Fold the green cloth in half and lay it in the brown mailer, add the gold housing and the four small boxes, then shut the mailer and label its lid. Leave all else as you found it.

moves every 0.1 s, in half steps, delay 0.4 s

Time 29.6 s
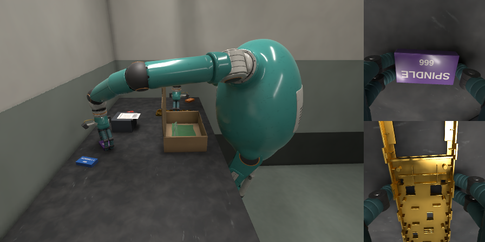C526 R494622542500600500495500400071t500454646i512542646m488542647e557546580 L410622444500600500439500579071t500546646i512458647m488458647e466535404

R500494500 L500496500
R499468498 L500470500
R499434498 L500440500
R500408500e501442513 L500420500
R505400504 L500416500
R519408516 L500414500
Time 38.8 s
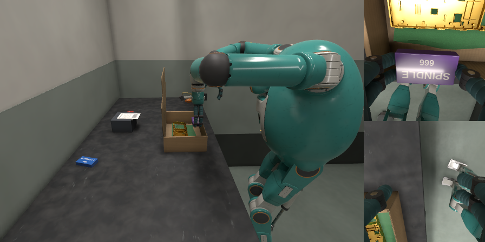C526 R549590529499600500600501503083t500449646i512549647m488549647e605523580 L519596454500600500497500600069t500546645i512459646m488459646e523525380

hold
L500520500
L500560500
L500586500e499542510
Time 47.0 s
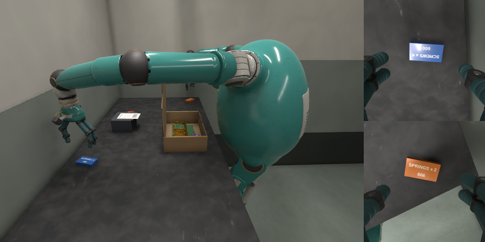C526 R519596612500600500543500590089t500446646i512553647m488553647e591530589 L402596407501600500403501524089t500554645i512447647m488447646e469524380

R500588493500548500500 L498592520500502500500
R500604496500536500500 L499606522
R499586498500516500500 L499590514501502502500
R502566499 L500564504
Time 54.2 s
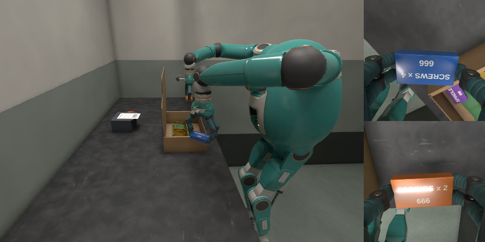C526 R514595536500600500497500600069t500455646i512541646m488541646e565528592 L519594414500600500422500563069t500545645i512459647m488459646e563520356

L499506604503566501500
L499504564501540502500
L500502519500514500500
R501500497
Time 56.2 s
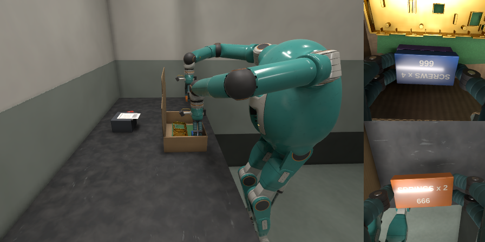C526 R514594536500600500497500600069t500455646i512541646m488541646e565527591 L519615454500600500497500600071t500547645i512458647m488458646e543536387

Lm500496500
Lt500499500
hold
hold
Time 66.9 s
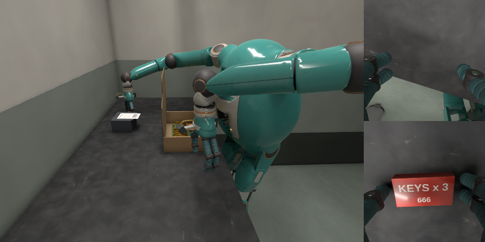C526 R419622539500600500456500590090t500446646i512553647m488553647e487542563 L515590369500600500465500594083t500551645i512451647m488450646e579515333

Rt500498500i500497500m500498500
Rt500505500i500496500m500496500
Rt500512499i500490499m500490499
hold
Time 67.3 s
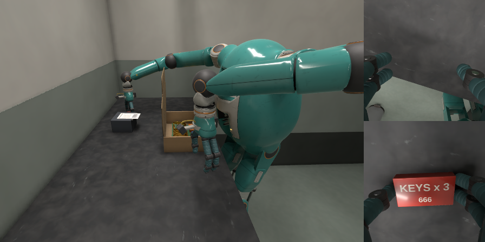C526 R419622539500600500456500590071t500456646i512544647m488544647e487542563 L515590369500600500465500594083t500551645i512451647m488450646e579516333

Rt500511499i500489499m500489499
Ri500489499
hold
Rt500511499
R500494500
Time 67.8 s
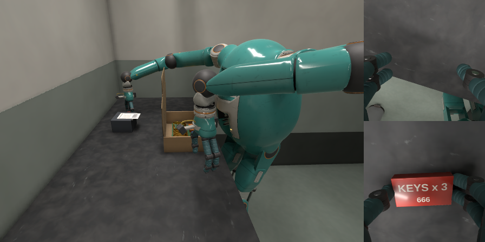C526 R419622539500600500456500590069t500454646i512541647m488541647e487542563 L515590369500600500465500594083t500551645i512451647m488450646e579516333

R500464500
R499432498
R499408498
R502400499
R500414500
R500438500
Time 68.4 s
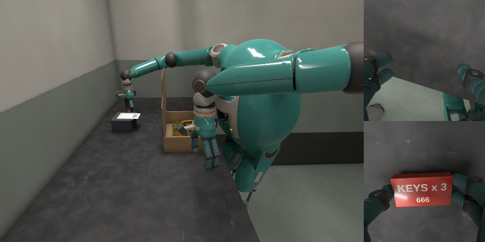C526 R419617539500600500456500590069t500454646i512541647m488540647e487540564 L515590369500600500465500594083t500551645i512451647m488450646e579516333

R500470500
R500490500500502500500
hold
hold
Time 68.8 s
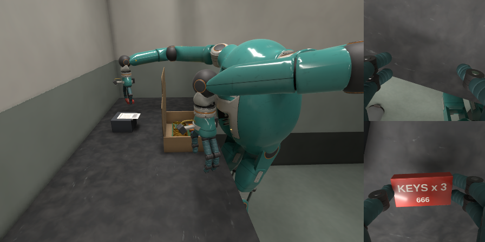C526 R419599539500600500456500590069t500454646i512541647m488540647e488531567 L515590369500600500465500594083t500551645i512451647m488450646e579515333

B499500498
B493501489
B482503473
B471505457
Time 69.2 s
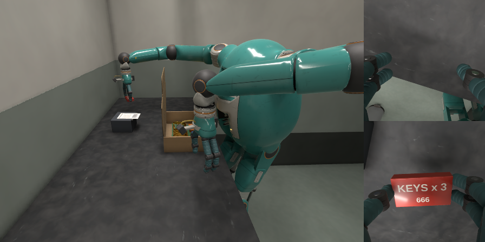C526 R419595538500600500456500590069t500454646i512541647m488540647e488529567 L515590369500600500465500594083t500551645i512451647m488450646e579516333

B462506444
B458507438
B459507438
B463507444
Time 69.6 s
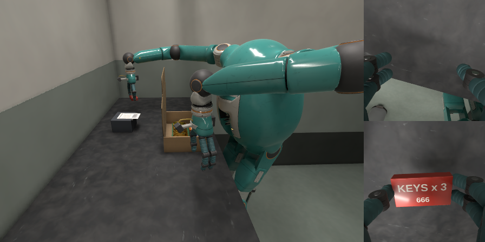C526 R427596548501600500461500592069t500454646i512541647m488540647e495529571 L514590374501600500470500595083t500551645i512451647m488450646e577516334

B471506455
B481503470
B492501488
hold
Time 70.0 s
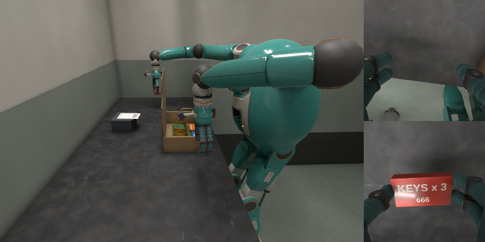C526 R459595575500600500477500597069t500454646i512541647m488540647e533529588 L516590389500600500486500599083t500551645i512451647m488450646e570516340

hold
hold
hold
hold
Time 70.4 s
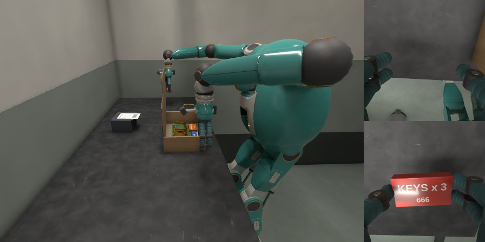C526 R479595588500600500487500599069t500454646i512541647m488540647e554529593 L518590397500600500495500600083t500551645i512451647m488450646e567516343

hold
hold
hold
hold
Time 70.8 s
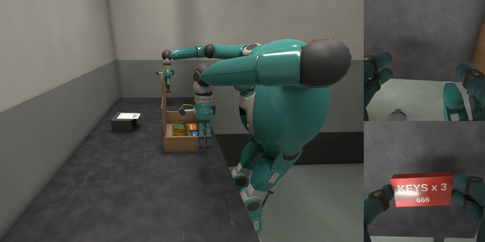C526 R478595588500600500486500599069t500454646i512541647m488540647e553529593 L518590397500600500495500600083t500551645i512451647m488450646e567516343

R519500455500502500500
R537500411
R544500396498502501500
R539500396498504501500
R539502396
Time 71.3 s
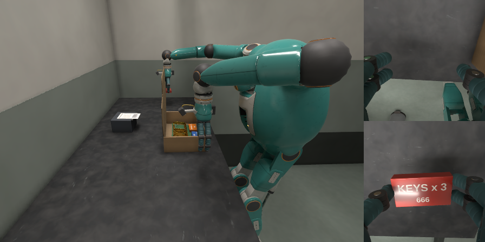C526 R478595588500600500486500599069t500454646i512541647m488540647e553529593 L518590397500600500495500600083t500551645i512451647m488450646e567516343

R538502397500504500500
R536502395
R538502394497504499500
R539502396
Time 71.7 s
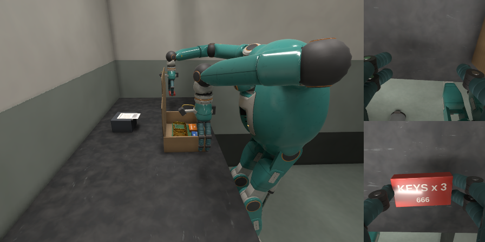C526 R486595570500600500488500599069t500454646i512541647m488540647e556528596 L518590397500600500495500600083t500551645i512451647m488450646e567516343

R539502396499502498500e467506469
R538502397499504498500e460506461
R538500397
R539504396500504500500
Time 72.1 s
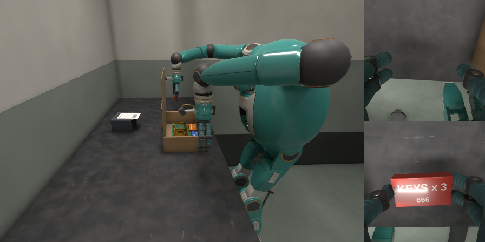C526 R495595544499600500491500600069t500454646i512541647m488540647e552529593 L518590397500600500495500600083t500551645i512451647m488450646e567516343

R538500397498504501500
R538502397
R538502397499502498500
R539502396499504498500
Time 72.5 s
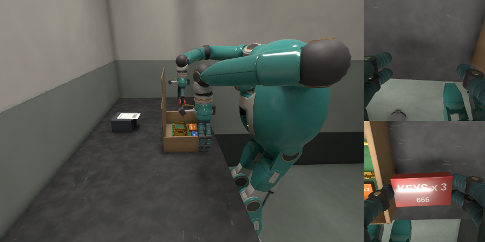C526 R504596521500600500493500600069t500454646i512541647m488540647e544531585 L518590397500600500495500600083t500551645i512451647m488450646e567516343

R536502402
R523500441498502501500
R507500481
hold
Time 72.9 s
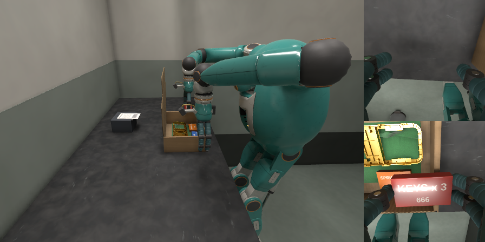C526 R513596498500600500495500600069t500454646i512541647m488540647e534535570 L518590397500600500495500600083t500551645i512451647m488450646e567516343

hold
hold
hold
R500540500
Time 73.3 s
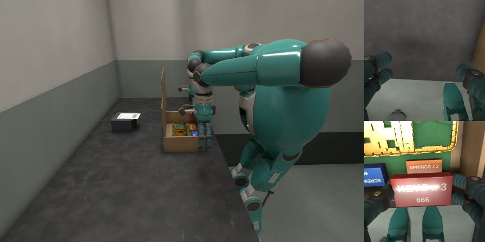C526 R518596485500600500497500600069t500454646i512541647m488540647e529537559 L518590397500600500495500600083t500551645i512451647m488450646e567516343

R498578501
R500580500
R500558500
R500542500
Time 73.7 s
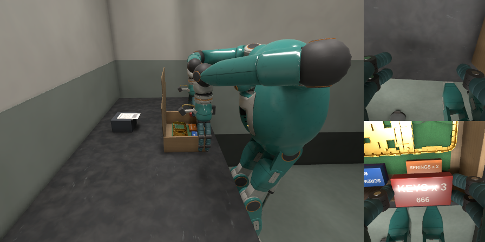C526 R518596485500600499497501600069t500454646i512541647m488540647e529537560 L518590397500600500495500600083t500551645i512451647m488450646e567516343

R500530500t500509499i500493499m500493499
R500516500t500503500i500498500m500498500
Rt500499500i500501500m500501500
R500500500t500498500i500502500m500502500
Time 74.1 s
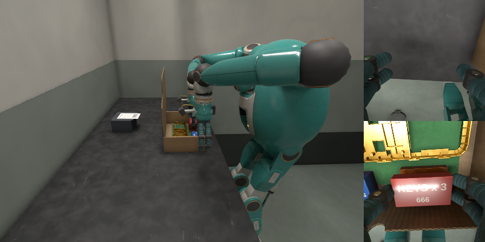C526 R518612485500600499497501600069t500454646i512541647m488540647e530546559 L518590397500600500495500600083t500551645i512451647m488450646e567516343

Rt500497500i500503500m500503500
R500500500502500499500t500496500i500504500m500504500
Rt500495500i500507500m500507500
Rt500498500
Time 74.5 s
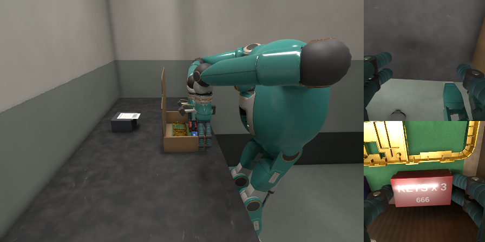C526 R518616485500600499497501600071t500453645i512542647m488541647e531548559 L518590397500600500495500600083t500551645i512451647m488450646e567516343

Rt500501500
hold
Rt500501500
hold
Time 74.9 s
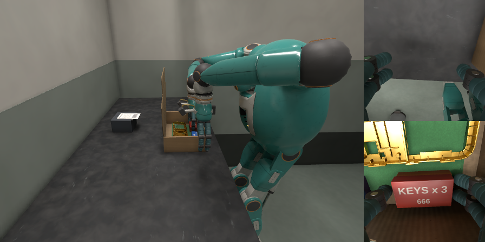C526 R518616485500600500497500600080t500449646i512546647m488545647e531548558 L518590397500600500495500600083t500551645i512451647m488450646e567516343

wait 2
R500452500 L493492523520478490500t500495500i500504500m500505500
R500404500500502500500t500504500i500496500m500496500e491442505 L484482547541456482500t500487500i500512500m500512500
R500388500498510497500t500512500i500488500m500488500e493434507 L482478555548448480500t500488500i500512500m500512500
R500394500496522490500i500488500e496444509 L484482557549448477500i500512500m500512500
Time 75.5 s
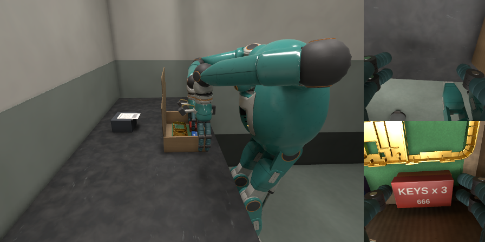C526 R518616485500600500497500600083t500449646i512549647m488549647e531548558 L518590397500600500495500600083t500551645i512451647m488450646e567516343

R500398500492540484500t500509500i500488500m500488500 L485484556549448477500t500493500i500506500m500510500
R498398501489554479500t500506500i500490500m500490500 L484480557548448480500t500496500i500505500m500505500
R497400502489562474500i500495500m500495500 L485482556547448478500t500495500i500505500m500505500
R497400502488566472500t500505500i500495500m500495500 L488482557549448477500t500499500i500501500m500501500
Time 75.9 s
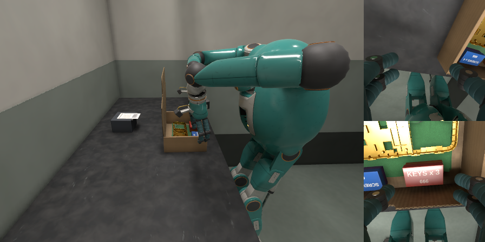C526 R518597485502600499503501600070t500456646i512543647m488543647e529538560 L515586407508595530464475590062t500540645i512461647m488461646e567517343

R499402503488568472500t500505500 L488482557550448478500t500493499i500505499m500506499
R499402503488566472500t500502500 L488482557548448480500t500497500i500502500m500501500
R499402503488566472500t500509498i500492498m500492498 L488484557548448480500t500494499i500505499m500504499
R499402503488566472500t500503499i500498499m500497499 L487484559548448480500t500501500i500500501m500499500
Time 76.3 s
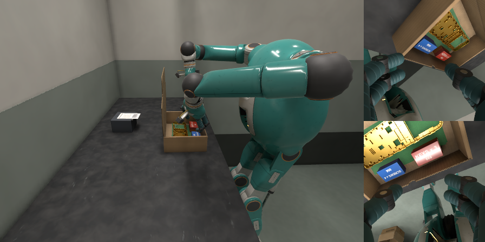C526 R517574485516598487544504590053t500463646i512533647m488533647e530529563 L512582421504576565428457555050t500535646i512467647m488468647e568521341

R495408503488568472500t500501500i500501500m500501500 L488482561548450480500t500501500
R486414504488568472500 L488482561547450478500m500498501
R474428504488566472500 L488484561547448478500
R461442505487566475500 L488484561548446480500
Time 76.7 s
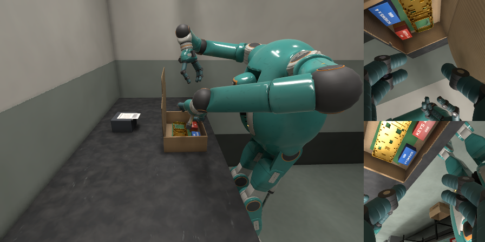C526 R518552485525591468582498557041t500470645i512528646m488528646e533521568 L509577434484548586409460506042t500530645i512471646m488471646e573527339

R448458506489566474500 L488484561548446480500
R434468508488566472500 L489482558544452480500
R420484507486568473500e509490511 L492488536528470488500
R409494509487568475500 L495496510510488496500
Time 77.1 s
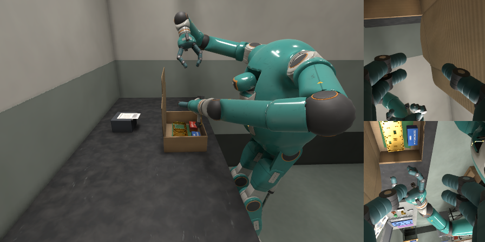C526 R513534485521583448598482510044t500469645i512530646m488530646e538514574 L506573448456521587411482459045t500531645i512469647m488469647e574540338

R405498509489566474500
R408500507489564474500
R429504504490550480500
R454502502494534490500
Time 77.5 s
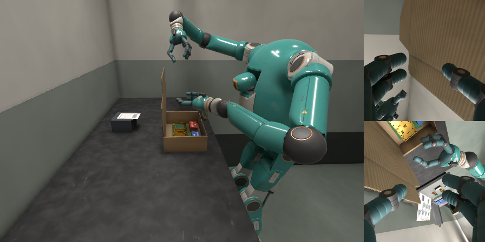C526 R497528487507574433585461465044t500469645i512530646m488530646e540512578 L503570458434506575425507434045t500531645i512469647m488469647e574564346

R478502502497518495500
R494500501
hold
hold
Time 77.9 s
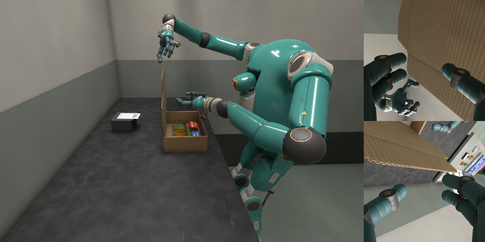C526 R479528488490569429556445438044t500469645i512530646m488530646e539512576 L503570458434506575426507433045t500531645i512469647m488469647e574565346

R507520458 L494496520
R514538421 L486494539
R516544415 L481494545
R516540431 L482492544
R531532455499500503500 L488492538
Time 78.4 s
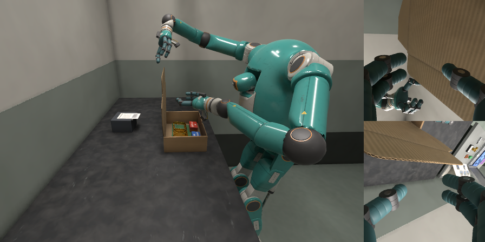C526 R478528488487569429552443436044t500469645i512530646m488530646e539511576 L503570458434506575426507433045t500531645i512469647m488469647e574565346

R546520476499500506500 L491494527
R558512490500500507500 L495498515
R565510495501500509500
R569508497499500510500
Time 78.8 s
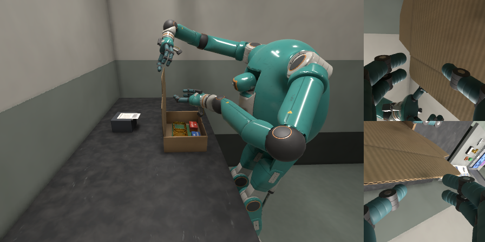C526 R481537471487569429552444436044t500469645i512530646m488530646e535514570 L500568467434506575426507433045t500531645i512469647m488469647e565567353

R566510497498500513500 L499502498
R558522499500500519500 L499506498
R552532501500500526500 L497510499
R548542501499498529500 L496508500
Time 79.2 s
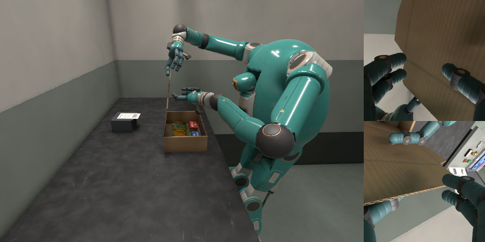C526 R493540468483569429555447436045t500468645i512530646m488530646e538513575 L498568471434506575426507433045t500531645i512469647m488469647e561567356

R540552501500498526500t500502500 L491510501t500507503
R528556499500500523500 L488510500t500509503
R516552499500500519500e499534506 L487510498t500511503
R510548496501500516500 L489512497t500512503
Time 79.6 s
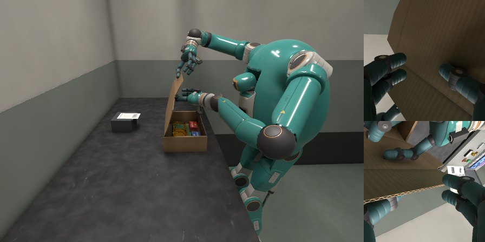C526 R505544468472565429562456435046t500467646i512530646m488530646e544511581 L499569470434506575426507434040t500526644i512469647m488469647e562568356

R505540497498500513500 L489512497500500500500t500513503
R502528499499500506500 L489512497t500514503
R498508504e500518504 L492508498t500513502
R496468524e523486521 L494504499t500511501
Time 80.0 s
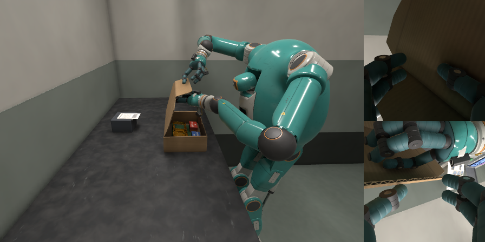C526 R511553468460558428570469436044t500469645i512530646m488530646e545516585 L499571471434506575425507434039t500525644i512469647m488469647e563570357

R494432548t500499501e549446541 L498502492t500507500
R488420564503498498500t500498501 L509500454
R479434569504494495500 L519508413t500499499
R464452571506488494500t500499500 L520502399499502498500t500493499
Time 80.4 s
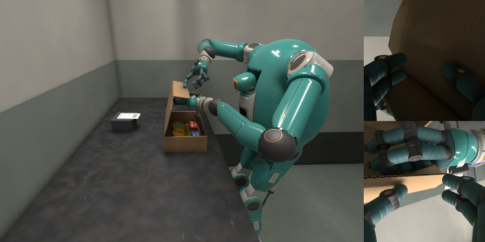C526 R512557468457554428573474437044t500470645i512530646m488530646e545522585 L498573470434506575425507434047t500534647i512469647m488469647e564571357

R452478574509484492500e535508526 L517504402498504497500t500492499
R443494582511480491500e515528517 L508502403492506491500
R440500589513478490500 L501498398485510483500
R444502584513476490500 L493492401481516477500
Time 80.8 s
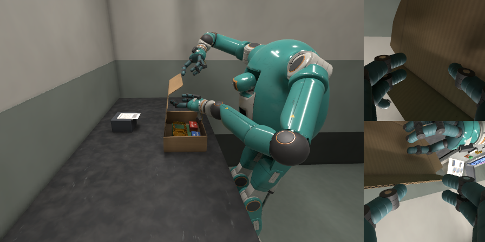C526 R510542481459556428573474437045t500468646i512530646m488530646e558510594 L499574460434506575426506434053t500540647i512469647m488469647e572569350

R453506572511478491500 L487486407476520473500e500340477
R454516563509480492500 L481482408474522469500e491364496
R458530554509482492500 L476482407469526465500e484406508
R461540543510482494500 L470482413467526462500e467446515
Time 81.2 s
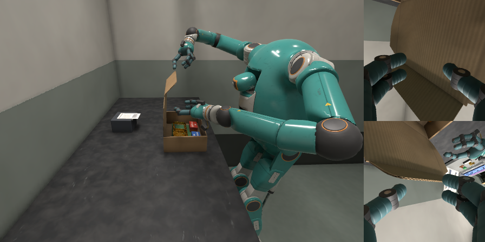C526 R498539499473564428580473446045t500468646i512530646m488530646e563513598 L502574438439516577423508437046t500533646i512469647m488469647e585552337

R464554534512482493500 L462488432467524462500
R471558525510486494500 L453494458468524463500
R483532515505492497500 L443498484470524467500
R494508506 L446498500474520474500
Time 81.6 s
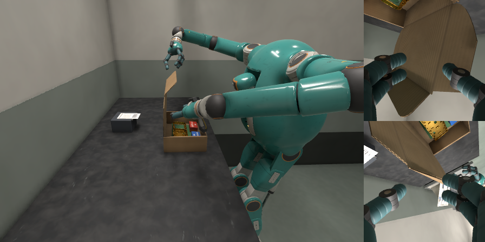C526 R489543513489570429586471458045t500468646i512530646m488530646e557517595 L498571418459543580416515448046t500532646i512469647m488469647e583523335

R500500500 L471498506486512485500
L493500504
hold
L501502502500500500500
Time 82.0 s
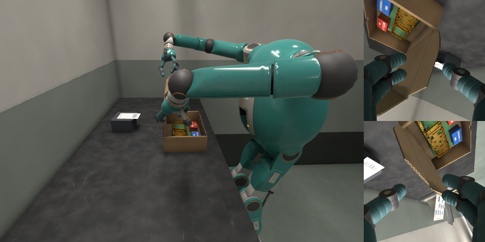C526 R483553519500574433589469466045t500468646i512530646m488530646e551521591 L488570406487569571413527458046t500532646i512469647m488469647e567521342

R499510498 L499504510
R496540490 L498512534
R496568482500502500500 L498518553500498500500
R495582480501504497500 L498518558501494497500
